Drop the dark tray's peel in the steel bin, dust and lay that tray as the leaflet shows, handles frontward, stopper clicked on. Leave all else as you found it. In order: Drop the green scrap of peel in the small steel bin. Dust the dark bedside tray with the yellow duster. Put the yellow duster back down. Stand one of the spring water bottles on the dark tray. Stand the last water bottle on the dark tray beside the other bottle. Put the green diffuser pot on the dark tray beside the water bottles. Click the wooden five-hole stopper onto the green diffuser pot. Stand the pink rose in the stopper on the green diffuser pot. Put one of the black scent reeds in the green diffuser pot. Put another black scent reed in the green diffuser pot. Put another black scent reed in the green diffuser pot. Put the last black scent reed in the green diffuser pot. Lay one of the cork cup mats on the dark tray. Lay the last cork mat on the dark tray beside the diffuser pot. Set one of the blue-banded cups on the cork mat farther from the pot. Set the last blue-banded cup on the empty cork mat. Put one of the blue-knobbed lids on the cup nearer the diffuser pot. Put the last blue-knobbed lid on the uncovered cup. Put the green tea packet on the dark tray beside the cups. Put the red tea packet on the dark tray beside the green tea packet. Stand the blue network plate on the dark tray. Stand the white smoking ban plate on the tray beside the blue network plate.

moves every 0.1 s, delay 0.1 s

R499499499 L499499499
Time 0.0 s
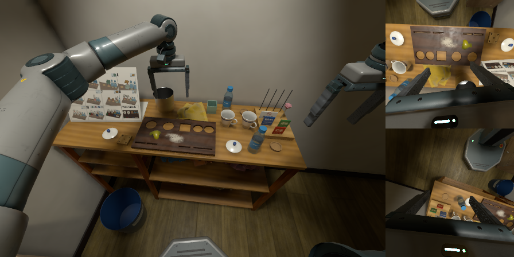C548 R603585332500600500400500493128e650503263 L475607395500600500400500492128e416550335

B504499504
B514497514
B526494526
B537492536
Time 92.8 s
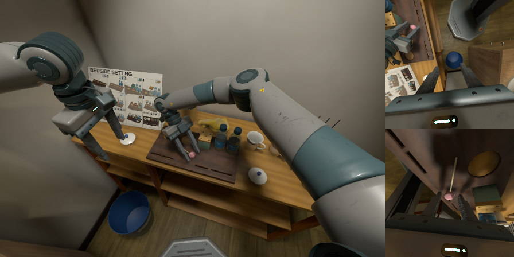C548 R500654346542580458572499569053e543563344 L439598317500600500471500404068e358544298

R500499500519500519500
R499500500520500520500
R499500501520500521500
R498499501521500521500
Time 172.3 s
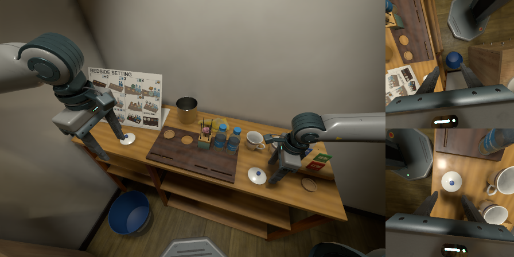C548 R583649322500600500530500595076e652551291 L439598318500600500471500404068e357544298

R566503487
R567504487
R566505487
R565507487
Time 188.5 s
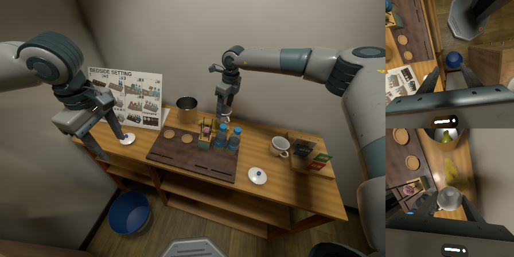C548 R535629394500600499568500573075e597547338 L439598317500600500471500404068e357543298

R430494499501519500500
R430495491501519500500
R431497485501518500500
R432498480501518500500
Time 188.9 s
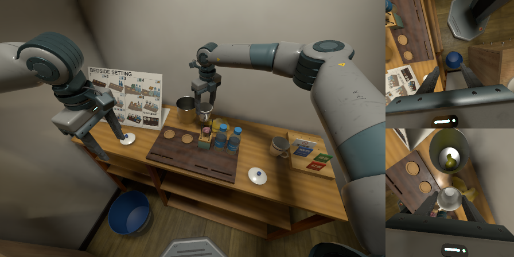C548 R511628395501600500582500557075e578546344 L439598317500600500471500404068e358544298

R433500477501519501500
R434503476500519501500
R435508476500518501500
R438514477500517500500
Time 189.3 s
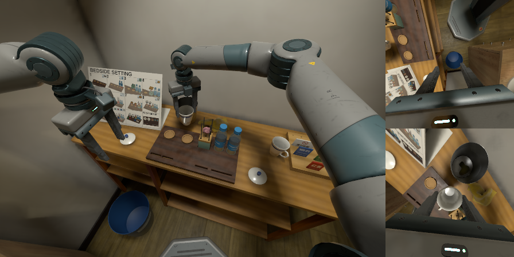C548 R488628389500600500593500538075e561546345 L439598317500600500471500404068e358544298

R449520481500513500500
R466525486500508500500
R483522492
R494513496
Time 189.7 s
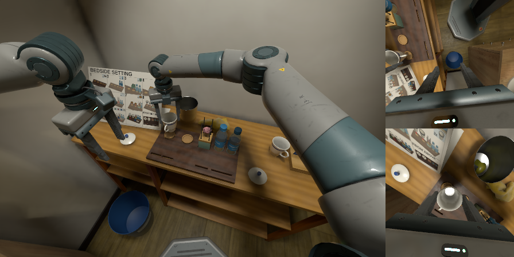C548 R470635382501600500598499522075e545551345 L439598317500600500471500404068e358544298

hold
hold
hold
hold
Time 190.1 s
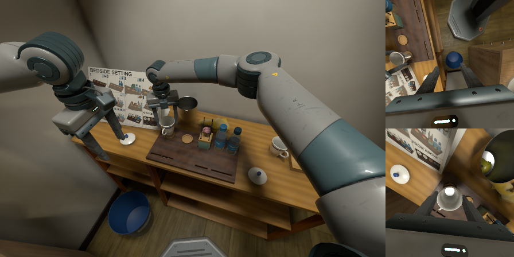C548 R468638381501600500598500521075e543553344 L439598317500600500471500404068e358544298

hold
R502499499
R503499499
hold
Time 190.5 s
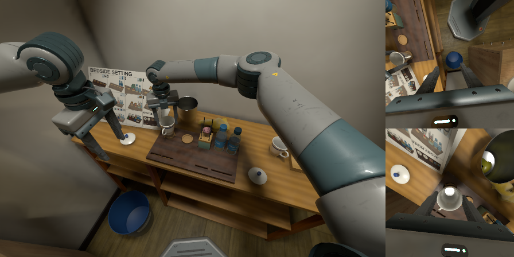C548 R468638382500600500598500521075e543553344 L439598317500600500471500404068e358544298

hold
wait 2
R501500499
R501503499
R501505499
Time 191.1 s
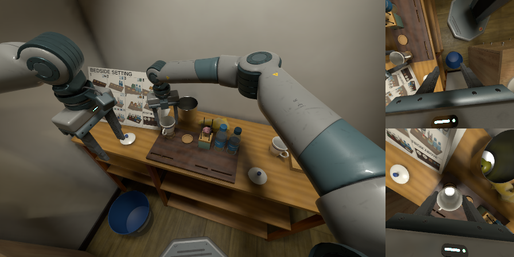C548 R469639382500600500598500521075e543553345 L439598317500600500471500404068e358544298

R501506499
R501506499
R501506499
R501506499
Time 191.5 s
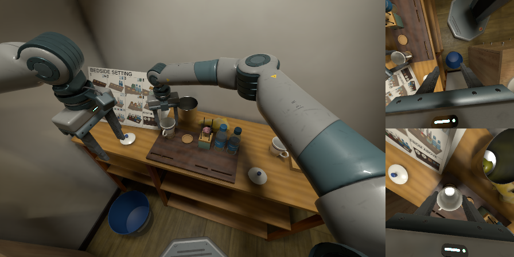C548 R469641382500600500598500521075e543554344 L439598317500600500471500404068e358544298

R501506499
hold
hold
hold
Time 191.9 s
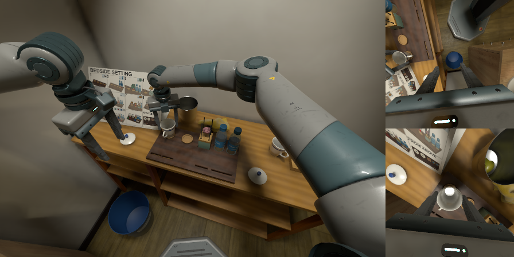C548 R469643382500600500598500521075e543556344 L439598317500600500471500404068e358544298

R501500498500501500511
hold
hold
R501499499
hold
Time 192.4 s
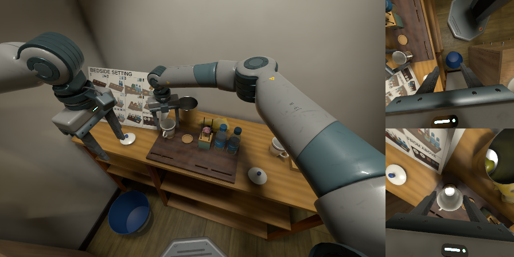C548 R469644381501600500598500520086e543556344 L439598317500600500471500404068e358544298

hold
R501488499501500501508
R502476499
R507460500
R515451500500500500500
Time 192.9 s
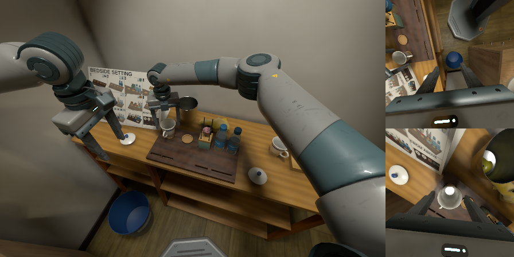C548 R469639382500600500598500520094e544554344 L439598317500600500471500404068e358544298

R530452502500502500500
R546461504499504500500
R558475506499506500500
R564486507499507500500e553489499
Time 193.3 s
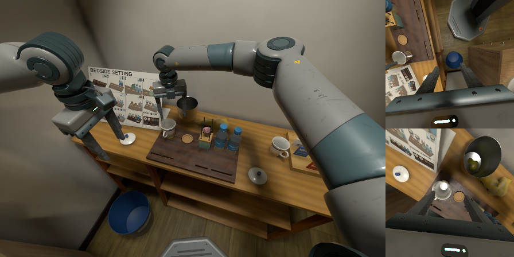C548 R479625383500600501598500518094e553545345 L439598318500600500471500404068e358544298

R567496507500507500500e554493497
R567501507500507500500
R567504505500507500500
R567505502499507500500
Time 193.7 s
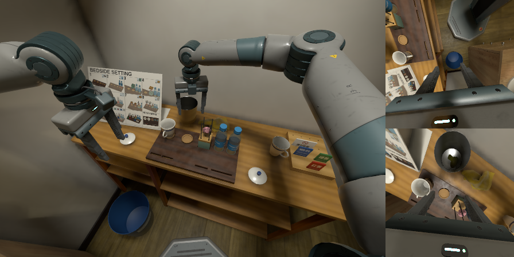C548 R498623385500600501599500511094e572541344 L439598317500600500471500404068e358544298

R568506499499507500500
R568507496500507499500
R568508492500507499500
R567507488500507499500
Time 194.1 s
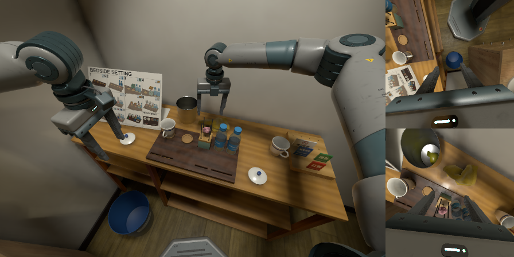C548 R523625386500600500600500502094e591542340 L439598317500600500471500404068e357544298

R566507484500507500500
R564507481500507500500e552501474
R563507477500507500500
R562507474499507500500
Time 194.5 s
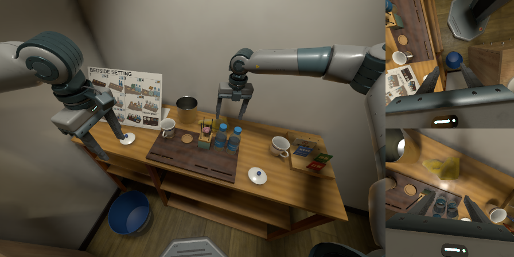C548 R544628381500600501600500494094e610543332 L439598318500600500471500404068e357544298

R561506471499507500500
R560507470500507500500
R559507468500508500500
R559507468500508499500
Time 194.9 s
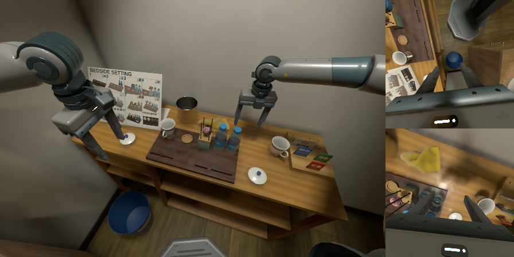C548 R562630373499600501599501486094e627544321 L439598318500600500471500404068e357544298

R559507467499507499500e541506457
R558507468499507500500e538504455
R557508468499507500500
R554510469500507500500
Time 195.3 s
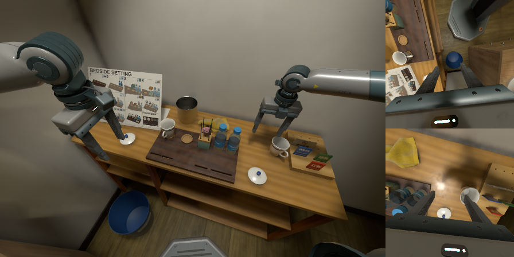C548 R584633362499600500597501477094e642546306 L439598318500600500471500404068e357544298

R544510475500505500500
R533510481500504499500
R519506488
hold
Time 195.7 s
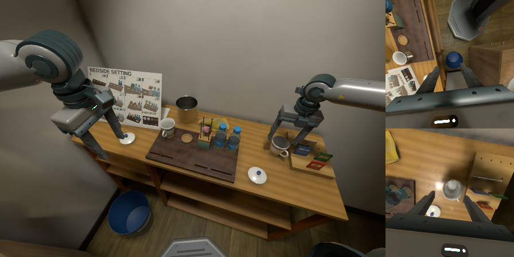C548 R598637354499600501596501471094e652548292 L439597318500600500471500404068e357544299

hold
R500499499
hold
hold
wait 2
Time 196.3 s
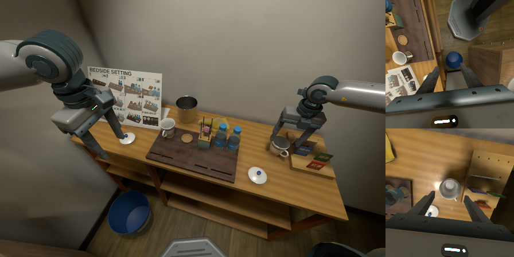C548 R600637353500600500596500470094e653549290 L439597318500600500471500404068e357544299

R498499500
hold
hold
R499499499
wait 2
R501503505500501500500
